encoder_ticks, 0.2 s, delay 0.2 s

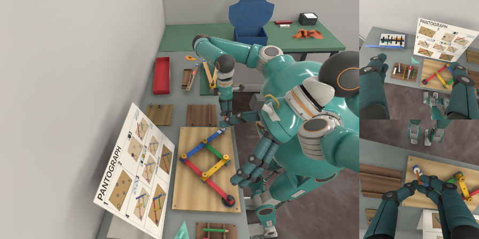R joints 109 54 -58 136 107 -94 9, 299 -68 144, -4 6 -100, -16 99 7, 0, tips 0 -7 145, 12 9 147, -12 3 145. L joints 89 132 -19 116 -59 82 -56, 378 376 435, 68 -2 -73, 3 -100 6, 126, tips 0 75 145, 12 -74 147, -12 -74 147. Torso joints 408. Base. Camera 475 678 809, 2 -73 -68, -100 3 -6
3287,2663,1392,3593,3262,982,2147,0,0,-7,145,12,9,147,-12,3,145,3062,3554,1830,3368,1374,2978,1415,126,0,75,145,12,-74,147,-12,-74,147,408,0,0,2048

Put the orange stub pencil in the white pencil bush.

3265,2663,1379,3602,3233,994,2145,0,0,2,141,12,-2,143,-12,0,143,3061,3554,1830,3368,1373,2978,1415,126,0,75,145,12,-74,147,-12,-74,147,408,0,0,2048
